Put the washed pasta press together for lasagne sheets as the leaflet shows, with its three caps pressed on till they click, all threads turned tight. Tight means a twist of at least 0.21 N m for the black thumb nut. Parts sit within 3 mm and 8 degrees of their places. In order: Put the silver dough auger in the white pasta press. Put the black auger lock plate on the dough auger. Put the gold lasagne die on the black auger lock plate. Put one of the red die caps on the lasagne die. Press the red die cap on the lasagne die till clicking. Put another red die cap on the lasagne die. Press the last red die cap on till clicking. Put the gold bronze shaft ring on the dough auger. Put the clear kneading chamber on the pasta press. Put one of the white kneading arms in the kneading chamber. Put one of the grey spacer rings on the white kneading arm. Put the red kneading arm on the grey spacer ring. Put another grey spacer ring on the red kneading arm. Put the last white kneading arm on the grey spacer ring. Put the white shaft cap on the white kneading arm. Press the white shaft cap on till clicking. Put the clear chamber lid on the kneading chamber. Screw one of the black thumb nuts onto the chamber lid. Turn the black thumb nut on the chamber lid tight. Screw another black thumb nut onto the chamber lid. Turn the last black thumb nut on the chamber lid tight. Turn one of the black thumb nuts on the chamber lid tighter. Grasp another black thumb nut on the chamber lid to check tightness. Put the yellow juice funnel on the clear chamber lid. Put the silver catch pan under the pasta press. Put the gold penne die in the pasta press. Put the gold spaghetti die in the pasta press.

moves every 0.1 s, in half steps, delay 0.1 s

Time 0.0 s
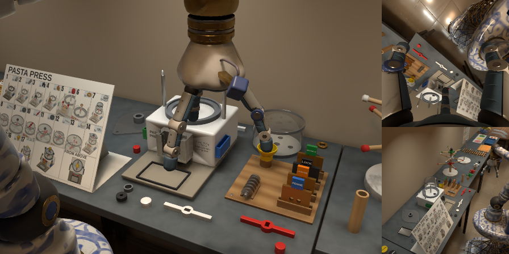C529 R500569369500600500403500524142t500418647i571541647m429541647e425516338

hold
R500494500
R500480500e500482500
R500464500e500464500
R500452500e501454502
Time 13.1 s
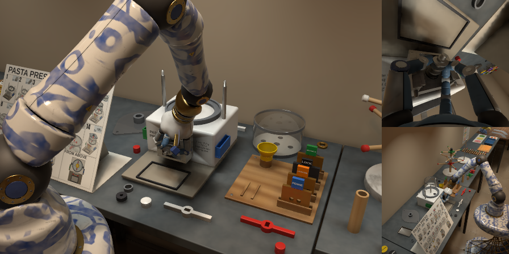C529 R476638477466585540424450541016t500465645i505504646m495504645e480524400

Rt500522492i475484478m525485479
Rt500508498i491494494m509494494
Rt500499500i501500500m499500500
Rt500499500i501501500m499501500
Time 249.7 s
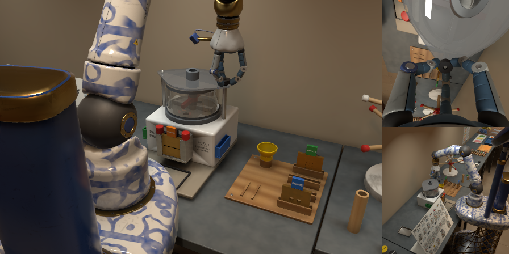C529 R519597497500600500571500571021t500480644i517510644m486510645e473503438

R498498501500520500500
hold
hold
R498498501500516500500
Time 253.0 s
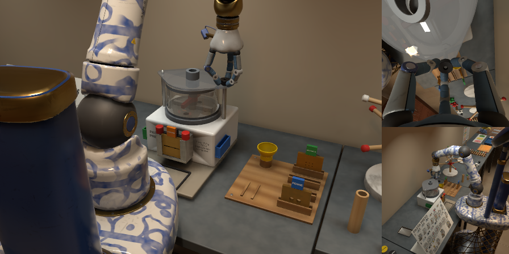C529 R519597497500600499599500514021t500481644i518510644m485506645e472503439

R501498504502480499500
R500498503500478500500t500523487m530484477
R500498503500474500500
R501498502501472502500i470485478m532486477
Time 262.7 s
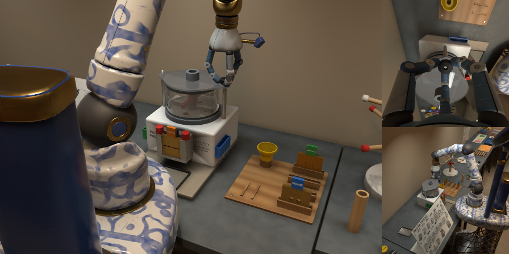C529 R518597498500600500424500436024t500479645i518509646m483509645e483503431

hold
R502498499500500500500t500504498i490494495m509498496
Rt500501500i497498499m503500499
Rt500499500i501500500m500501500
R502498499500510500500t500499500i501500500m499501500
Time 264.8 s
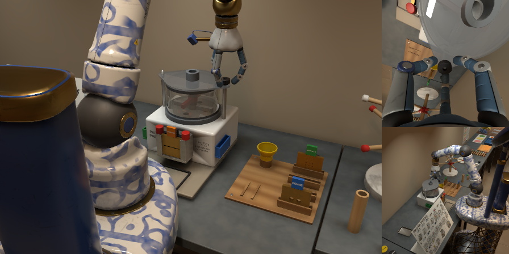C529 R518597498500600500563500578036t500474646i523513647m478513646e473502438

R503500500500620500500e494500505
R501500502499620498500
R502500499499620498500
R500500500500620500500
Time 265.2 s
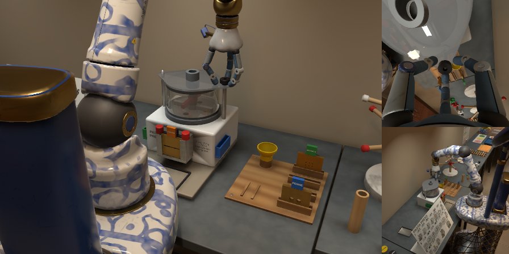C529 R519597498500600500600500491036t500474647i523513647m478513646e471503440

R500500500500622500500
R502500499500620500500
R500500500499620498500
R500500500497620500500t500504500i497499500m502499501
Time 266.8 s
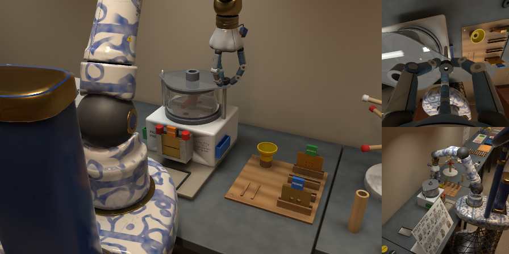C529 R518597498500600500557500418023t500482647i517510646m482509647e469503441

R500498500500378500500
R501500502500380500500
R501498502501380502500
R501498502501378502500i488491494m516494493
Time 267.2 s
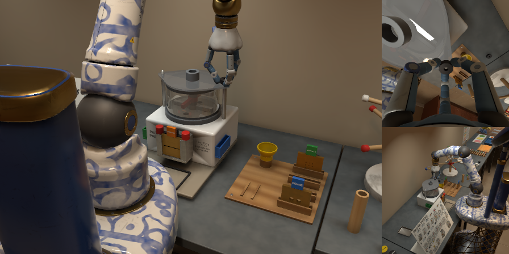C529 R518597498500600500600500492023t500481647i517510646m482509647e471503439

R501500502503380500500
R500498503503378500500
R500498503500378500500
R500500503500378500500
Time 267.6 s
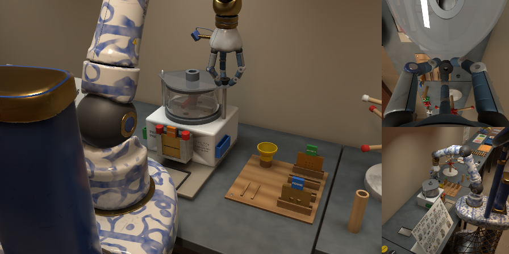C529 R518597497500600500578500562023t500481647i517510646m482509647e473502438

R500498503501380502500i489491494m517495492
R500498503501378502500
R500498503503378500500
R497498502503378500500
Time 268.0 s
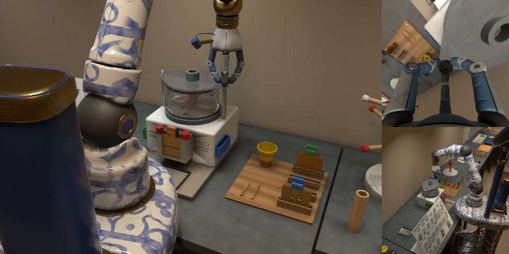C529 R519597497500600500491500600023t500481647i518509646m483510647e476502435

R497498502500378500500
R497498502500378500500
R497498502501378502500i487493493m515493492
R497498500501380502500
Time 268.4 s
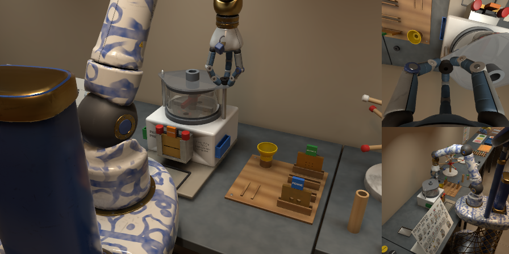C529 R519597498500600500418500557023t500481647i518508646m483510646e479502434

R497498500500378500500
R497498500500378500500e519502485
R497498500501380502500
R499498498501388502500
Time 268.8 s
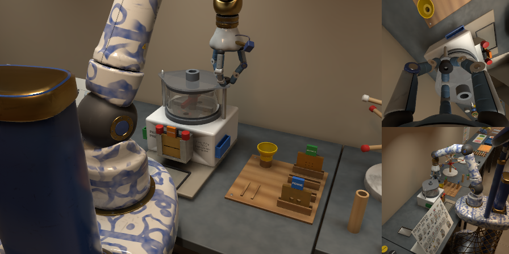C529 R519597498500600499404500474023t500481647i518509646m483510646e483503432

R499498498500426500500
R499498498500472500500
hold
hold
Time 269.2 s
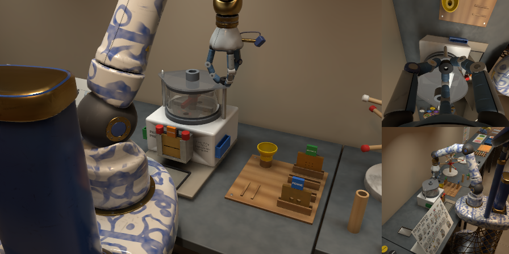C529 R519597498500600500424500435023t500481647i518509646m483510646e484503431

Rt500510496i490495496m511494495
R499498498500500500500t500503499i497498499m504498499
Rt500499500i501500500m499500500
R499500498500508500500t500499500i501500500m499501500
R499500498500550500500t500499499i501501499m499501499
R499500498500594500500t500498499i502502499m499501499
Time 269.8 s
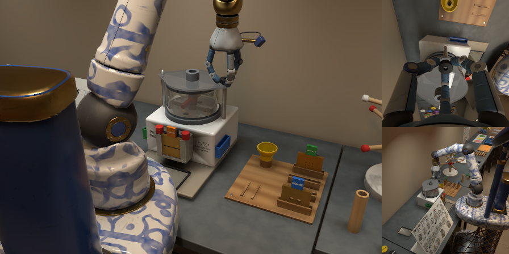C529 R519597498500600500415500447027t500479647i520509647m481511647e483503431

R500498500500614500500t500494500i505504500m495503500
R498498501500620500500t500495500
R498500501500620500500i502502500
R499500498498620501500i500501500m499500500
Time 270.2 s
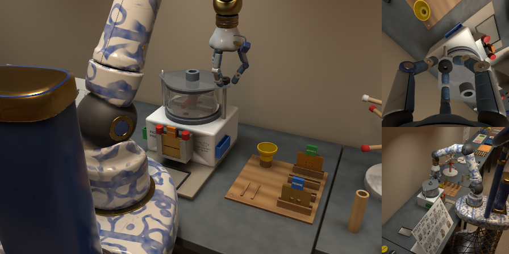C529 R518596498500600500402500518037t500474647i524512646m477513647e481503432

R500500500498620501500
R498500501500620500500
R498500501499622498500m501500500
R500498500497620500500
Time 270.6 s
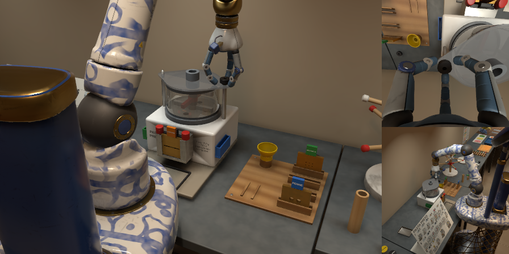C529 R518597498500600500450500587038t500473647i523513646m476513647e478502434

R500500500498622501500
R500500500500620500500
R500500500499620498500
R501500502499620498500
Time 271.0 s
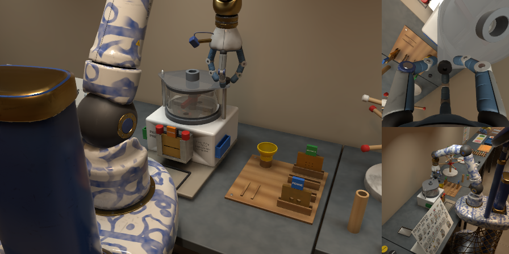C529 R518596498500600500545500589037t500473647i523513646m477513647e475502437

R501500502500620500500
R502500499500620500500
R500500500500620500500
R500500500500620500500
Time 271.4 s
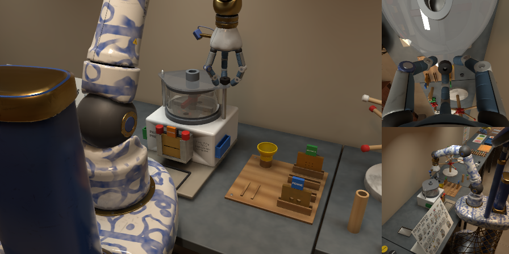C529 R518597498500600500597500524037t500473647i523513646m477513647e472502439

R501498502500622500500
R502500499499620498500
R502500499497620500500
R500500500500620500500
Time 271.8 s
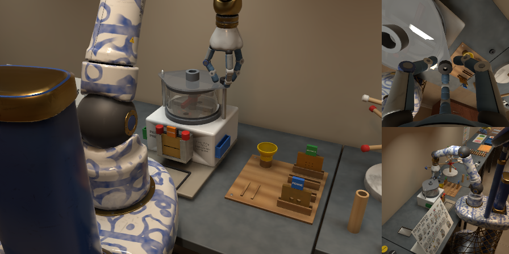C529 R519596498500600500580500441037t500473647i523513646m477513647e470503441

R500500500500620500500
R500500500500620500500t500503500i498499500m503498500
R500500500497622500500t500506500i496498500m504497500
R500500500497614500500i496498500m505497500
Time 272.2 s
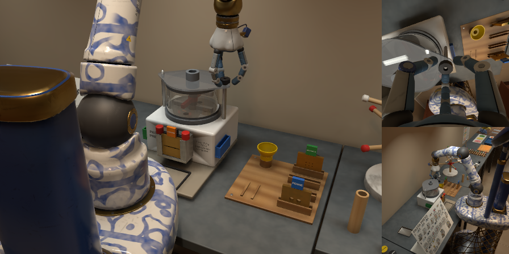C529 R519597498500600500506500400033t500476647i522512646m479512647e467503443

R500500500500572500500t500506500i496498500m505497500
Rt500506500i496498500m505497500
R502500499500504500500t500506500i500501500m500499500
R500500500499492498500t500503498i496498498m505497497
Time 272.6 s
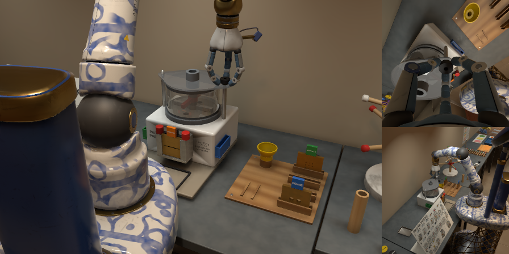C529 R519596498500600500474500403026t500481648i520511647m482511648e466504444

R500500500500452500500t500507496i490495495m511493494
R499500498500406500500t500510494i486492493m516490492
R500498500500384500500t500511495
R500498500502380499500m516492492
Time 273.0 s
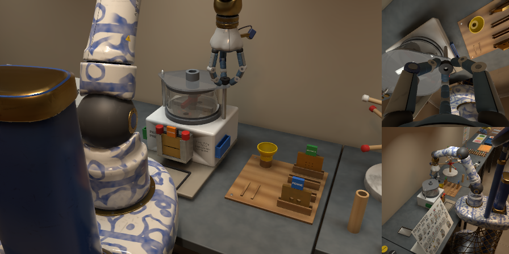C529 R519597498500600500518500402023t500482646i518510646m482510647e467503443

R500498500503380500500
R500498500501380502500
R500498500500380500500
R500498500500380500500
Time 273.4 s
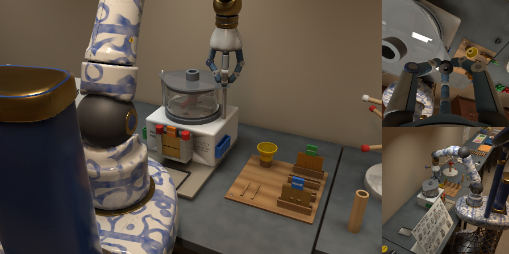C529 R518597498500600500592500460023t500482646i517510646m482510647e470503440

R500498500501380502500
R501498502501380502500
R501498502503380500500
R498498501503380500500
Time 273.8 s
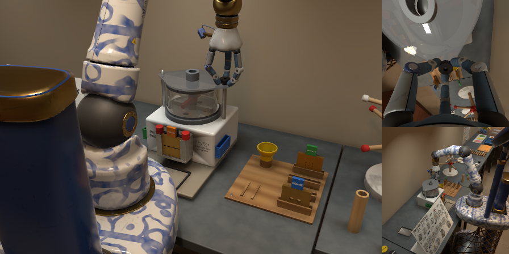C529 R518597498500600500590500544023t500481647i517510646m482509647e473502438

R498498501500378500500i489494495m516494492
R500498503500378500500
R500498503501380502500
R498498501501378502500
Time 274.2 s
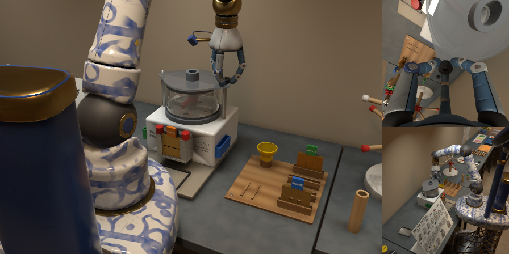C529 R518597497500600500534500594023t500481647i517510646m482509647e474502437

R498498501501378502500
R498498501500378500500
R498498501502378499500
R498498501501380502500
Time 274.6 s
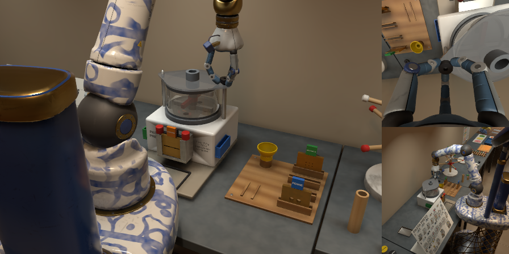C529 R519597497500600500440500580023t500481647i518510646m482510646e477502435

R498498501501380502500
R498498501500380500500e519502488
R498498501500380500500
R498498501501380502500
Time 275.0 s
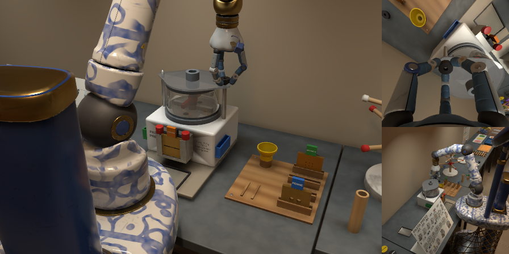C529 R519596498500600500401500517023t500481647i518510646m483510646e480503433

R498498501501378502500
R498498501500386500500
R499498498500430500500
R499498498500472500500
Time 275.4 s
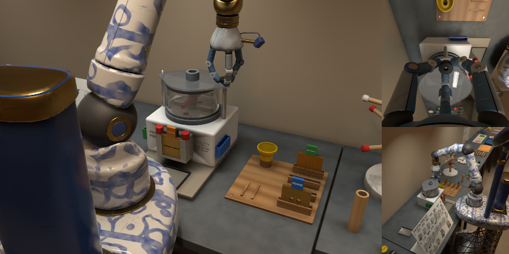C529 R519596498500600500422500437023t500482647i518510646m483510646e483503431

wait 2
R499498498500500500500t500509496i491495496m512495495
Rt500503499i497498499m504498499
Rt500499500i501500500m499500500
R499498498500508500500t500499500i501501500m499501500
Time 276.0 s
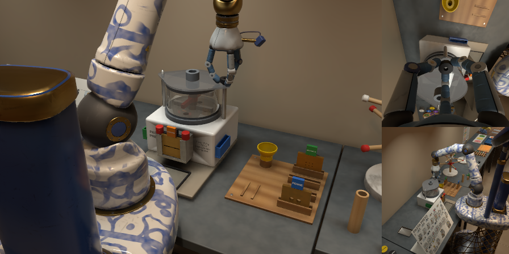C529 R519596498500600500424500435025t500480647i519510646m482510647e483503431

R499498498500548500500t500499500i501501500m499501500
R500498500500594500500t500498500i502502500m499501500
R498500501500616500500t500494499i504503499m496502499
R498500501500620500500t500494499i503502500m496502499
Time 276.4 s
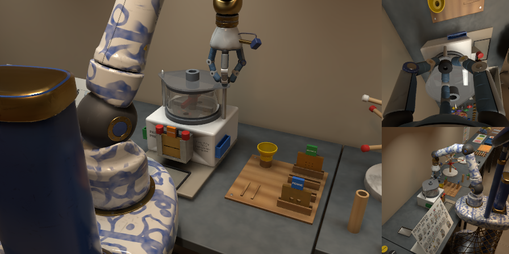C529 R519596498500600500401500485031t500477647i521512646m480512647e481503432

R499500498500620500500t500496499
R499500498500620500500t500499500m499501500
R500500500498622501500
R498500501498620501500
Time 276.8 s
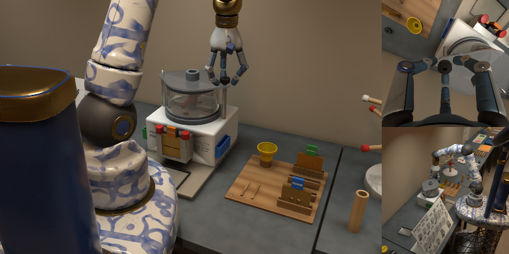C529 R518596498500600500426500567037t500473646i523513646m477513646e478502434

R500500500499618498500
R500498500499620498500
R500498500500622500500
R501500502500620500500
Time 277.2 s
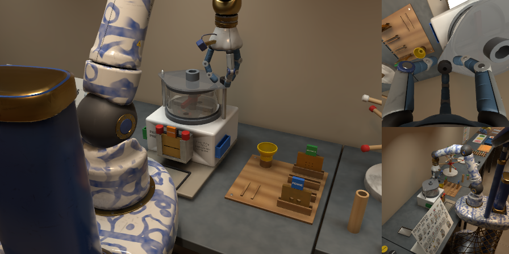C529 R518596498500600500503500600037t500473646i523513646m477514646e476502435

R500500500498620501500
R500500500498620501500
R501500502500620500500
R501500502499620498500
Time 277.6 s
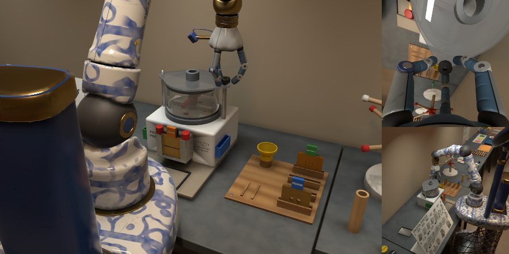C529 R518596498500600500571500570037t500473646i523513646m477514646e474502437

R500500500499618498500
R500500500500620500500
R500500500500622500500
R502500499500620500500
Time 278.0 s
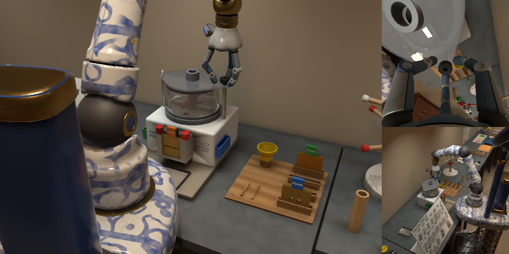C529 R518596498500600500598500480037t500473646i523513646m477514646e471503440

R503500500499620498500
R502500499497620500500
R500500500500622500500
R500500500500620500500t500502500i498499500m502499500
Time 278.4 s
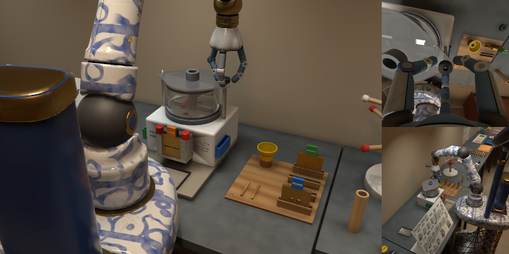C529 R519596498500600500547500412037t500473646i523513646m477514646e468503442

R500498500500620500500t500505500i496498500m504498500
R500500500497612500500i496498500m504498500
R500500500499572498500t500505500i496498500m504498500
R500500500500528500500t500505500i496498500m504497500
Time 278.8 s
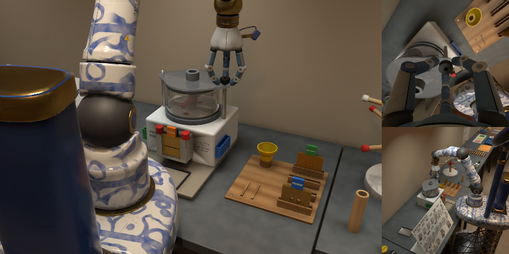C529 R519596498500600500476500403029t500478646i520511647m481512646e465504444

Rt500505500i500501500m499500500
R500500500500492500500t500502500i500501500
R500500500500450500500t500503498i493497497m506496497
R499500498500406500500t500507497i487493495m512492495
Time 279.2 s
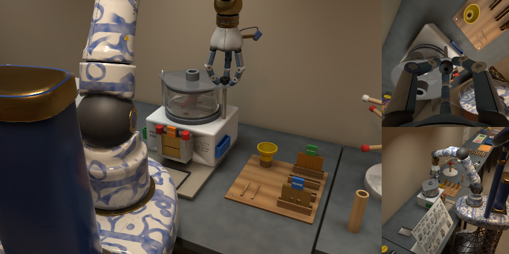C529 R519596498500600500488500401026t500481647i519511647m481511646e466504444

R499500498500384500500t500510495i485491492m515491493
R498498501500380500500i487492493m514493493
R498498501501380502500i488492494m514494494
R500498500503380500500
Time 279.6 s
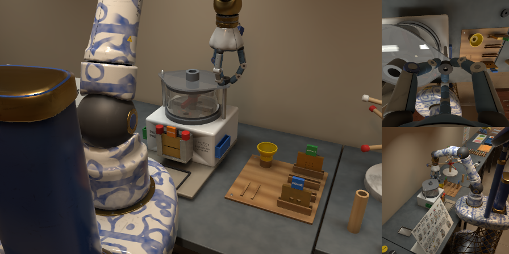C529 R519596498500600499558499419023t500482646i517510646m482510646e468503442

R500498500503380500500
R500498500500378500500
R500498500500378500500
R500498500501380502500
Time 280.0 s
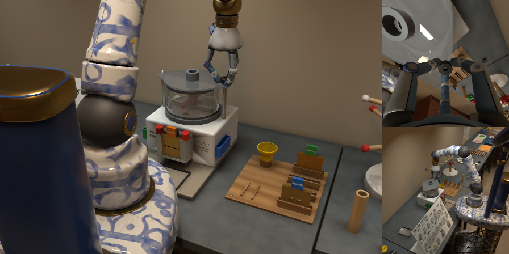C529 R518596498500600500600500503023t500481646i517509646m481510646e471502439

R500498500501380502500
R500498500500382500500
R500498500502380499500
R500498500501380502500
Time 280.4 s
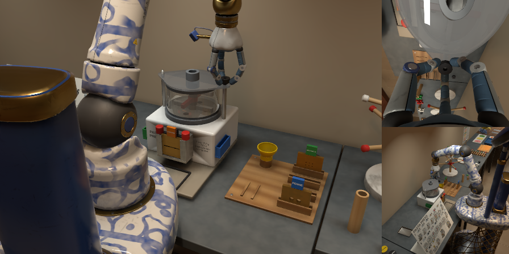C529 R518596498500600500570500571023t500481646i517509646m482510646e473502438

R500498500501380502500t500511495i489492494m515495493
R500498500500380500500
R500498500500380500500
R500498500501378502500
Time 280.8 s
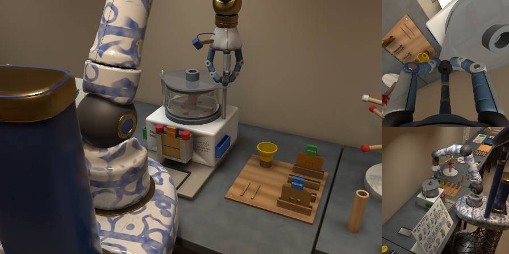C529 R518596497500600500480500598023t500481646i517508646m482510646e476502435

R500498500501378502500
R498498501500380500500
R498498501500380500500e519502488
R500498500501380502500
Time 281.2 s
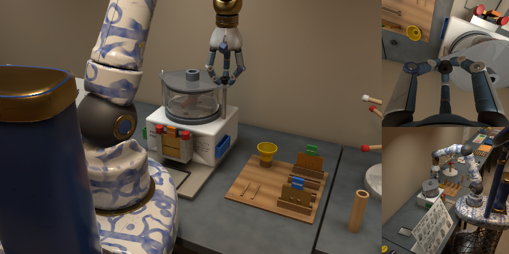C529 R519596497500600500412500548023t500481646i518508646m483510646e479502434

R500498500501378502500
R498498501502380499500
R500498500502380499500m513494494
R500498500500388500500
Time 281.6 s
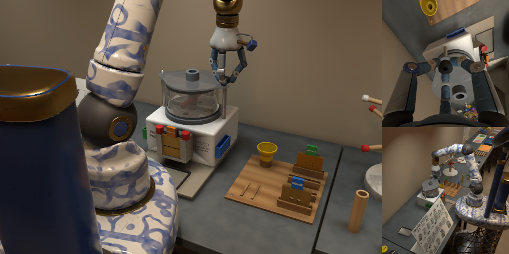C529 R519596498500600500407500463023t500481646i518508646m483510646e482503431

R500498500500428500500
R500498500500472500500
Rt500509496i490494495m511494495
hold
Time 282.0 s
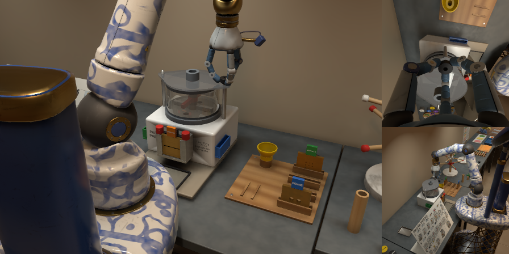C529 R519596498500600500424500436023t500481646i518508646m482510646e483503431

hold
hold
R500496500
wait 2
Rt500507497i492495496m509495496
Rt500503499i497498499m503498499
Rt500499500i501500500m499500500
R499498498500508500500t500499500i501501500m499501500
R499498498500548500500t500498500i501501500m499501500
R497498500500592500500t500498500i502501500m498501500
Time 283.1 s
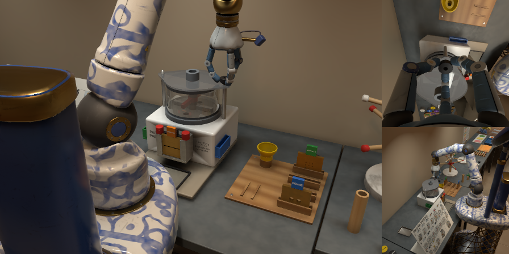C529 R519596498500600500420500440027t500479647i520509647m481511647e483503431

R498500501500614500500t500496500i503502500m496502500
R500500500500618500500m497501499
R500500500500622500500t500498499m499500499
R497500500498620501500t500499500i501502500
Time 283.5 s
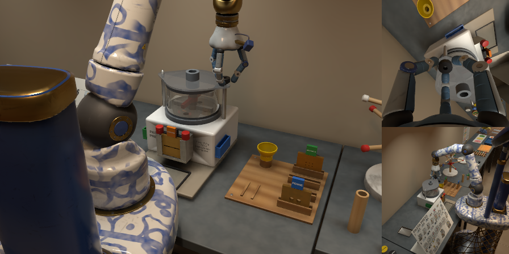C529 R519596498500600500400500507034t500476647i522511647m478513646e480502432

R497500500498620501500t500499500m500500501
R500500500500620500500
R500500500499620498500t500499500i500501500m499500501
R500500500499620498500
